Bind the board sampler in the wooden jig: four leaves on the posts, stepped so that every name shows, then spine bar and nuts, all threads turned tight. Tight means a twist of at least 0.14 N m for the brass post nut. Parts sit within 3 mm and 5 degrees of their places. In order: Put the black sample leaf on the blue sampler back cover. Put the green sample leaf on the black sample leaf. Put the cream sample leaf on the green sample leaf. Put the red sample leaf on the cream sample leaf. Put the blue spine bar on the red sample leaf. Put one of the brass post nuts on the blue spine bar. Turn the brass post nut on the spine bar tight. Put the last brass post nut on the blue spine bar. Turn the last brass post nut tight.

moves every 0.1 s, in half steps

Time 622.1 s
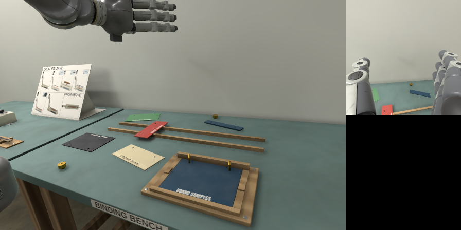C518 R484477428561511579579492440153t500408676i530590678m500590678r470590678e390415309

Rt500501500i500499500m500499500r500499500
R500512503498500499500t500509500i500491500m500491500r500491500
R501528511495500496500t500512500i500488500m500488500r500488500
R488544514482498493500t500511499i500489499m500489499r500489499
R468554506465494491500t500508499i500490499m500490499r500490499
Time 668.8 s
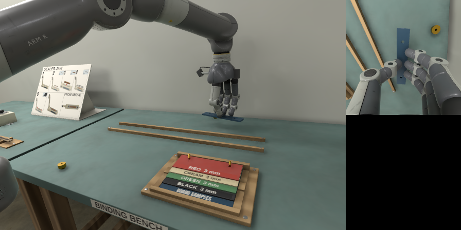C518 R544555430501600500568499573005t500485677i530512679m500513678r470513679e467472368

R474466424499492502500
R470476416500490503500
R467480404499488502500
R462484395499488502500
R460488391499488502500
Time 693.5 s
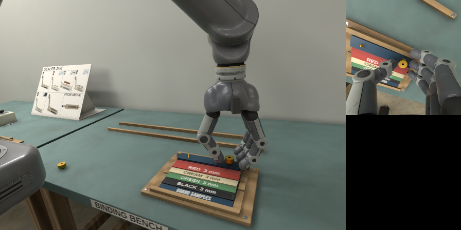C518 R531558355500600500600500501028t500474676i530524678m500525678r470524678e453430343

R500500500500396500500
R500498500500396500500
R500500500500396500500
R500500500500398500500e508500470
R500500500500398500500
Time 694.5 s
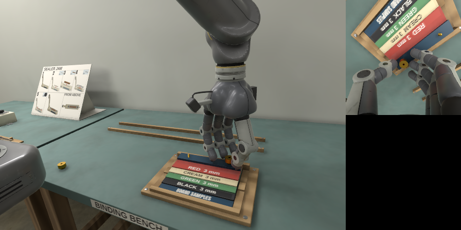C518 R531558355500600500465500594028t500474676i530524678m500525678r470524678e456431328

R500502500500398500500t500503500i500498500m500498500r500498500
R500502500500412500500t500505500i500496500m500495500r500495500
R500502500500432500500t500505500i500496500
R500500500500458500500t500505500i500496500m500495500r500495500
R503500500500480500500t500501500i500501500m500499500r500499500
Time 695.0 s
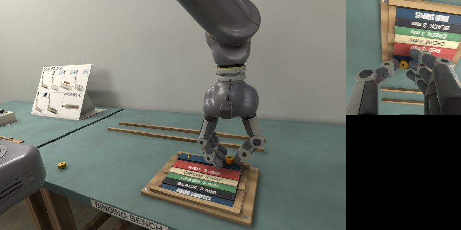C518 R531559355500600500407500536019t500478676i530520678m500520678r470519678e457432323

Rt500504499i500499500m500498500r500499500
Rt500507497i500498499m500496498r500498499
R500500500500500500500t500509497i500496499m500494498r500496499
hold
R500500500500504500500i500497499m500493498r500497499
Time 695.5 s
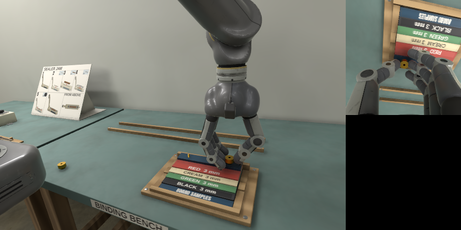C518 R531559355500600500406500533017t500481675i530518677m500521678r470516677e458432323

R498500499500536500500t500507497i500497499m500492498r500498499
R498500499500578500500
R500498497500600500500
R500498497500604500500t500507498
R498500499498604499500e493496520
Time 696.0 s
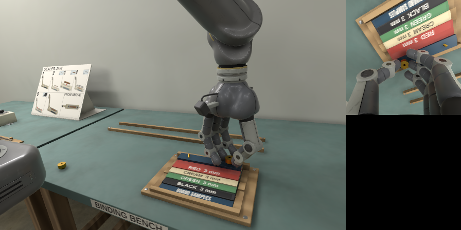C518 R531559354500600500450499587016t500482675i530515676m500521679r470514676e456431328

R498500499498604499500
R497500500500604500500
R497500500500604500500m500490497r500499500
R499500502500604500500
R499500502500604500500
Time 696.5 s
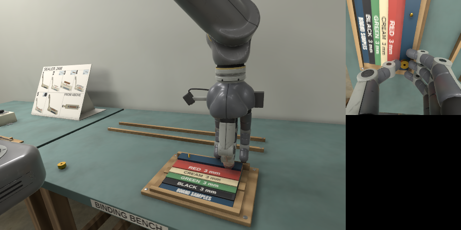C518 R531559354500600500547500588016t500482675i530515676m500521679r470514676e454430335

R499500502500604500500
R499500502500604500500t500506498m500491497
R499500502500604500500t500505498
R499500502500604500500
R499500502500604500500i500500501r500501501
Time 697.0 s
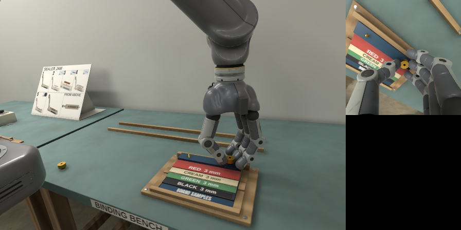C518 R530559355500600500600500507016t500482675i530515676m500521679r470513676e452430342

R500500503500604500500
R500500503500604500500e497504521
R500500503500604500500t500504499m500493498
R502500501500604500500t500503499i500501500
R502500501500604500500t500502499r500501500
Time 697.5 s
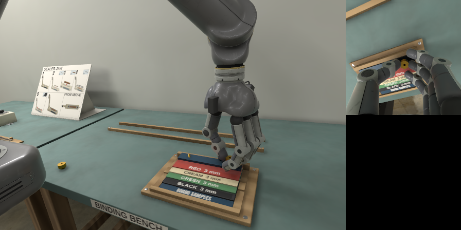C518 R531559355500600500567500425016t500482675i530515677m500521679r470514677e451431349

R502500501500604500500m500494498
R502500501500604500500t500502499i500501500
R502500501500604500500t500503499m500493498
R503500500500604500500t500505499i500499500m500492498r500499500
R501500498500604500500t500506498
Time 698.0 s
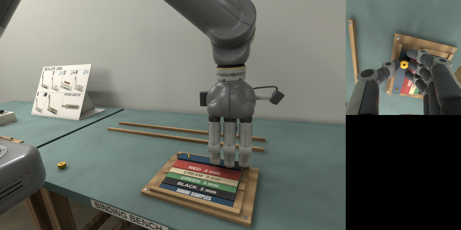C518 R531559355500600500462500407017t500481675i530516677m500521679r470515677e450434359

R501500498500604500500e498512533
R501500498499604502500
R501500498499604502500t500504499m500493498
R501500498500588500500t500503499i500501500r500501500
R500500497498566499500t500502499m500495498
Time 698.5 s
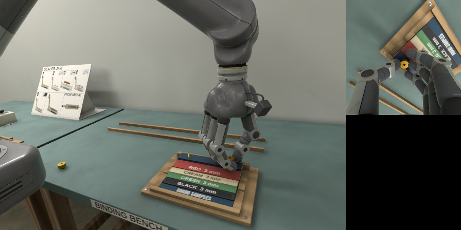C518 R532559355500600500402500478017t500481676i530515677m500521679r470514677e449438369

R498500499500542500500t500501500m500498499
R497500500500520500500t500500499m500501500
Rt500499500i500501500m500502500r500501500
Rt500497500i500503500m500503500r500503500
R498500499500500500500t500496500i500505500m500504500r500505500
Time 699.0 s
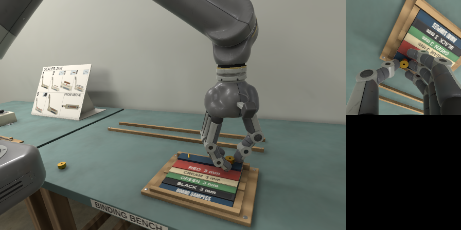C518 R531559355500600500400500499020t500479676i530517677m500523679r470516677e448439372

Rt500494500i500506501r500507501
Ri500505501m500501500r500506501
R500500500500492500500t500497500
R500498500500456500500i500502500m500499499r500503500
R499496502500416500500e503478457
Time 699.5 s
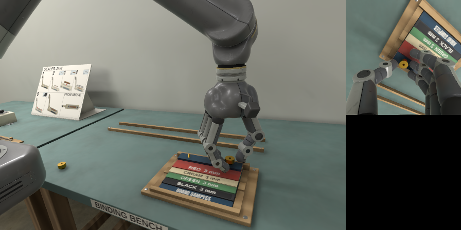C518 R531559355500600500401500484028t500474676i530523678m500525679r470523678e448438370

R497496500500398500500i500501500r500501500
R498498499500396500500
R500500500500396500500
R501500498500394500500
R500498500500396500500
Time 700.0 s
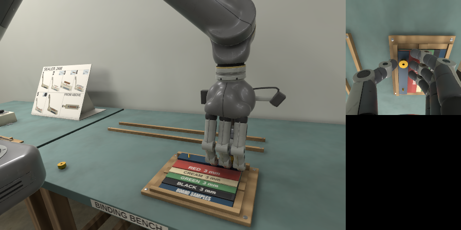C518 R531559355500600500461500408028t500474676i530524678m500524678r470524678e450433359

R500498500500398500500
R500500500502396501500
R500500500502396501500
R500500500500396500500
R500500500500396500500
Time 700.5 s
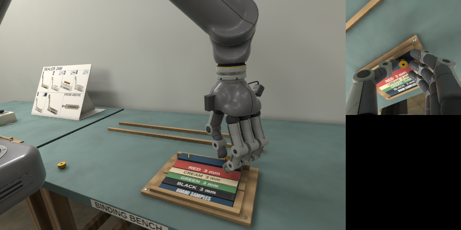C518 R531559355500600500557500418028t500474676i530524678m500524678r470524678e451431350

R500500500500396500500
R500500500500396500500
R500500500502396501500e506498466
R500498500502398501500
R500498500500396500500
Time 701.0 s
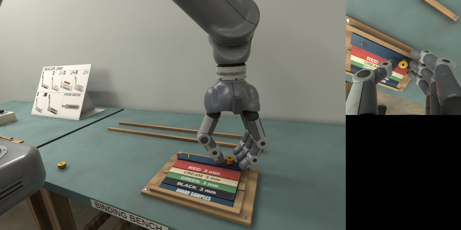C518 R531559355500600500600500505028t500474676i530524678m500524678r470524678e453430342

R499500502500396500500
R500500500500396500500
R500500500500396500500
R499500502500396500500
R500500500500398500500
